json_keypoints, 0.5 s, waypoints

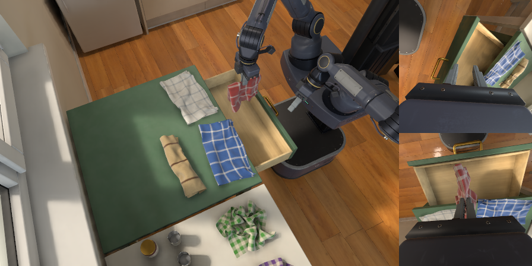R 482 -31 957, 0 0 -100, 4 100 0, 4. L 333 126 892, 44 4 -90, 81 41 42, 34. Base. Camera 920 570 1867, -17 -45 -88, -91 41 -3
{"right": {"points": [482.1, -31.3, 1077.4, 481.6, -43.0, 957.4, 482.5, -18.8, 957.4]}, "left": {"points": [279.6, 120.8, 999.5, 354.6, 136.8, 903.4, 310.7, 114.7, 880.7]}, "base": [0.0, 0.0, 0.000]}

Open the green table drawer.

{"right": {"points": [477.9, 29.8, 1061.7, 477.3, 17.4, 941.7, 478.2, 43.0, 941.8]}, "left": {"points": [314.0, 193.1, 1025.3, 377.0, 218.4, 922.2, 336.8, 180.7, 904.6]}}
